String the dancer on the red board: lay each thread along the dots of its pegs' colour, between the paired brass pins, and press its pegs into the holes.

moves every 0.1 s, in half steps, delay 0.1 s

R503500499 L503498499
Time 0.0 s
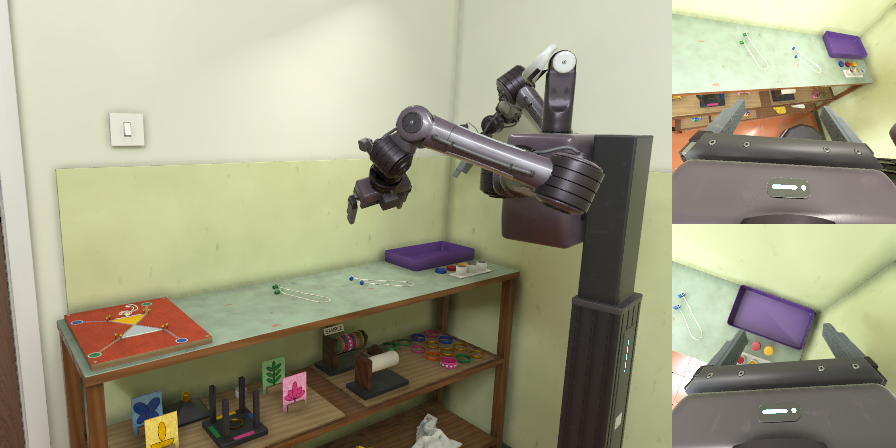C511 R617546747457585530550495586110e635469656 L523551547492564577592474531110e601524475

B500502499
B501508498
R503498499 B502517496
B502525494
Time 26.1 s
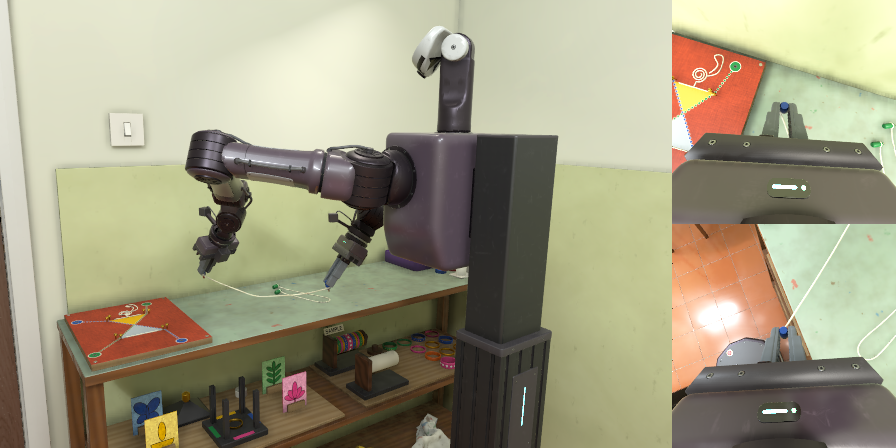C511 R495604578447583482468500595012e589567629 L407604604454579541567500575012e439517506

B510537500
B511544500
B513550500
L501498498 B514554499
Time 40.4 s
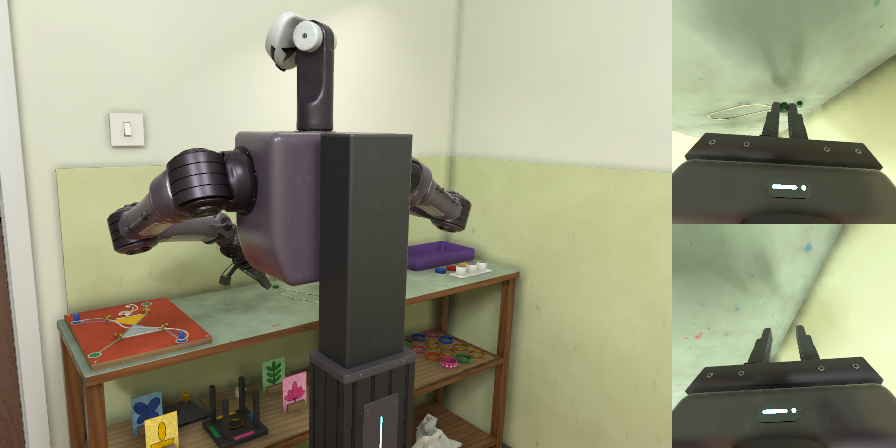C511 R493606663487574566421452538035e576560592 L447622629531574560431473568012e390557521

R404516488507508483500e383586497 L423480416513556567500
R404518488504514472500e363560511 L426482420512558569500
R413520488502516467500 L434484429511562570500
R426516489501516466500 L445486438508564573500
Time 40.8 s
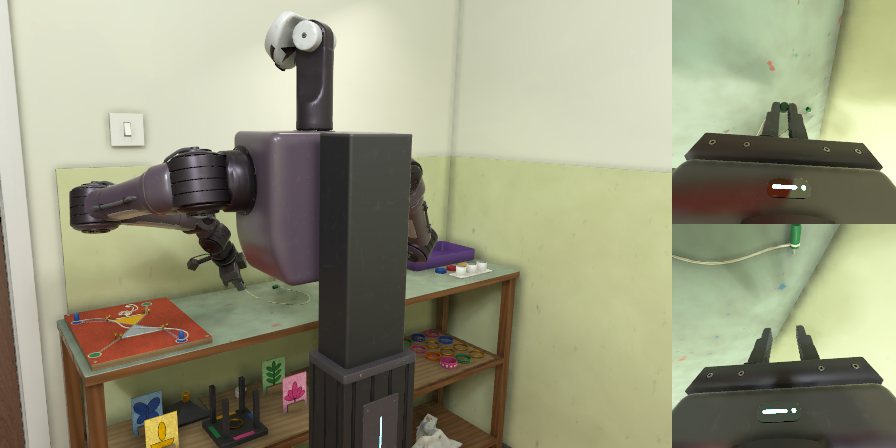C511 R472610660499572569417461540035e551578591 L430618611517579559485443581012e377543509

R447510489496514470500 L460488453503568577500
R463508489495512476500 L471492466500570578500
R477506485492508482500 L481494476497564571500
R481502480489504483500 L486494481496554562500e510458528
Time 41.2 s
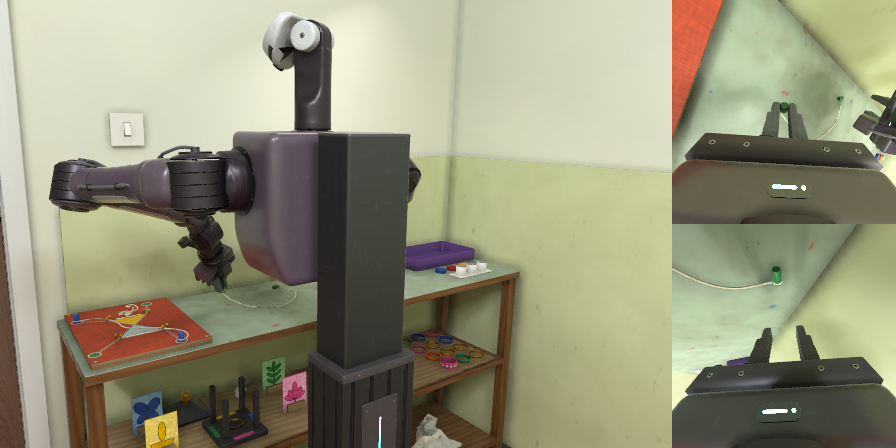C511 R459613658523571566415481550035e527579593 L420615600501582558557452567012e373531506

R479500477490500481500 L490496485495540543500e510466524
R476500473492498477500 L494496490496526528500
R483498481 L497498496497512514500
hold
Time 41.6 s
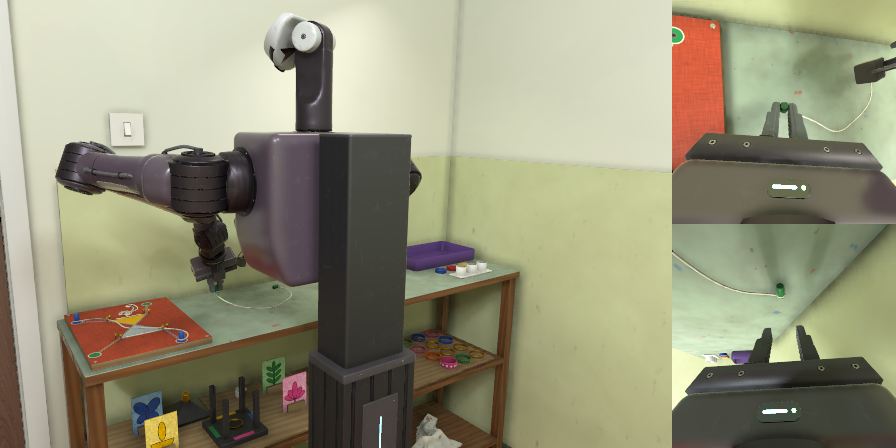C511 R454614654535571561414498552035e515579591 L418615597490582557588480544012e375524510

R503500499500500500500 L503498499500500500500
hold
hold
hold
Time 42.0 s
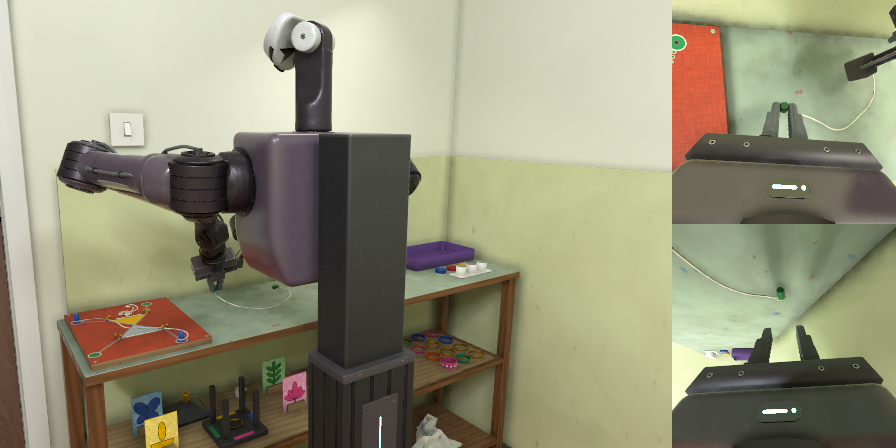C511 R453614653536571560414500551035e514579591 L418615597489582556589482543012e376523511

hold
hold
R503498499 L503500499
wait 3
R504510497500502500497
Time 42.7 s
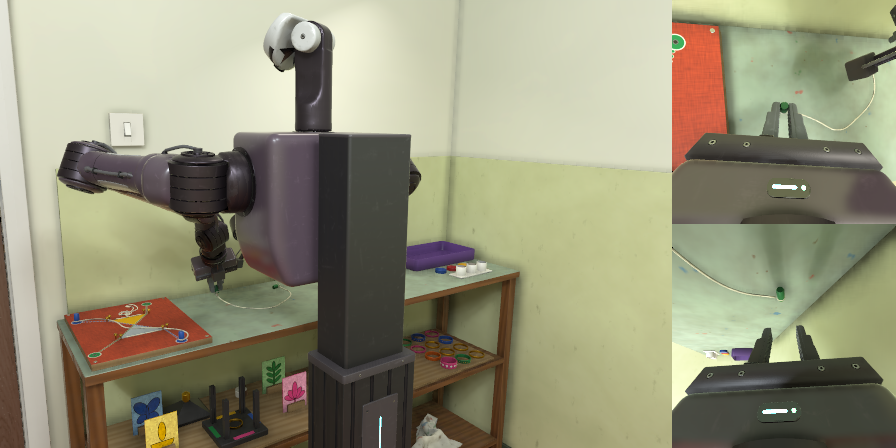C511 R453614653536571560414500551035e514579591 L418615597489582556588482543012e376524511

R504524497500502500493
R502542497
R502554497500502500490
R502552497
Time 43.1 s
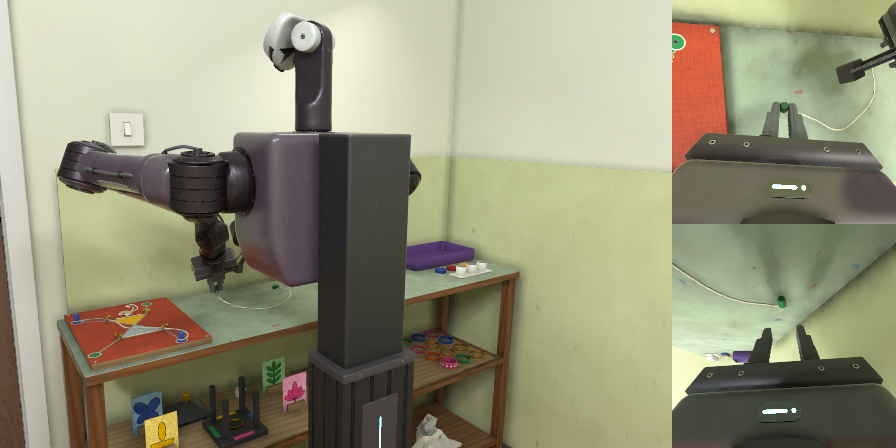C511 R453620653537571560415500552035e514579591 L418615597489582556588482543012e376524511

R501542498e487486507
R502528497500500500500
R500514496
hold
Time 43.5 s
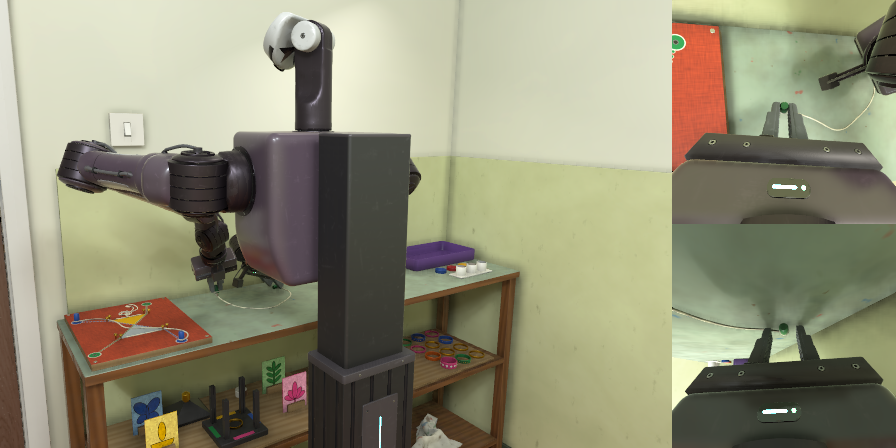C511 R453629653538571560415500553035e513577592 L418615597489582556588482543012e376523511

R504502497500500500475 L501498498
hold
hold
hold
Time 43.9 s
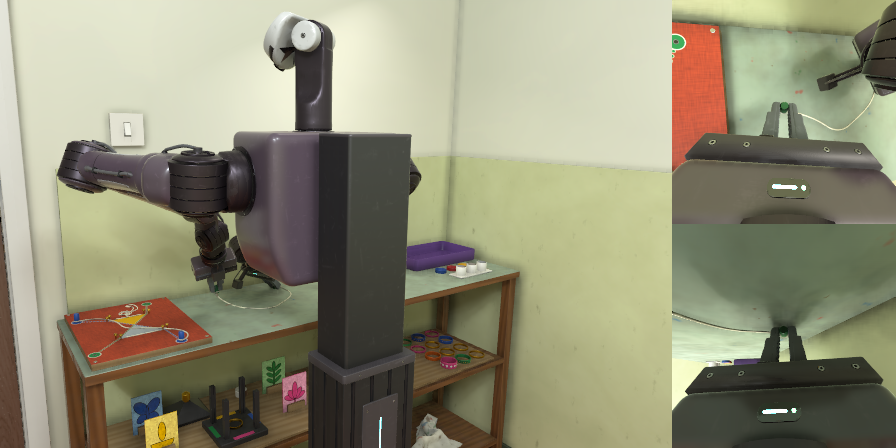C511 R453630653538570560415500553012e513577592 L418615597489582556588482543012e376523511

R500500500
R500494500 L501496498
R499484497498496499500 L499492497
R496470495493488496500 L495488488
R490460492486476492500 L492484477501500503500
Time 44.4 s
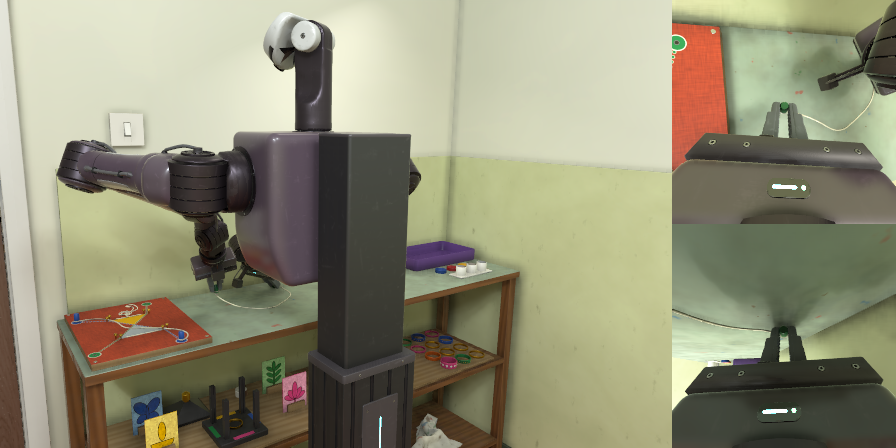C511 R453629653537571560415501552012e513577592 L417614597489582556588482543012e376523511

R480452487478458486500 L484478466501502507500
R475450484475442479500 L479476456502504513500
R468450480472428476500 L473474446506508517500
R464452478472418473500 L470474440508510523500
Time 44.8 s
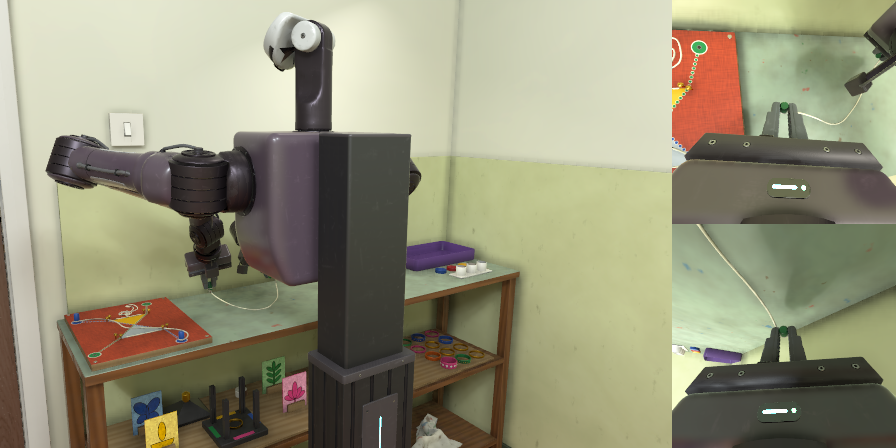C511 R449619651527577559404516523012e513579590 L414610591486581557590486541012e373520505

R462452479474412472500e478506481 L467472436508510523500
R462452479481408473500e486508481 L467474436507508520500
R462452479489406475500e489510483 L466474438505504516500
R462454479492406477500e485508482 L470474440503502511500
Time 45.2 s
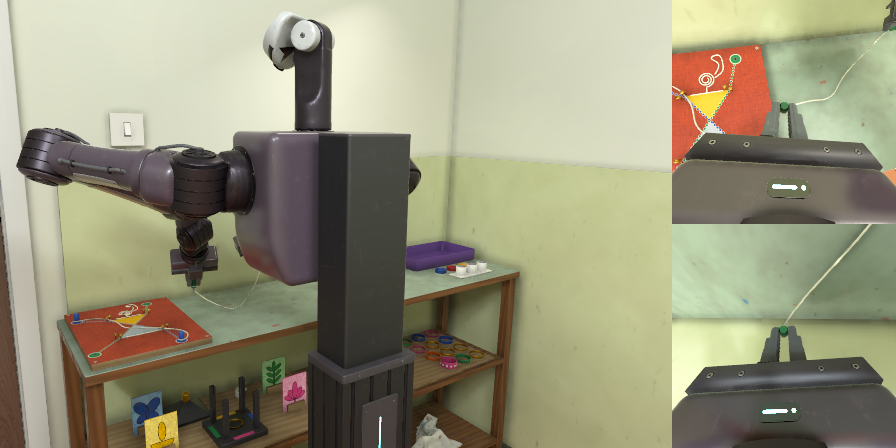C511 R440609646505584554417533456012e508582584 L406604577478574563594499534012e368517489

R460460478497406476500e485504485 L471478441502500508500e493520398
R457466474505404475500e483502489 L471484441e499536387
R456478473511404472500e487498495 L471490441499498502500e508534390
R455488470517404470500e491492504 L472494443498496499500
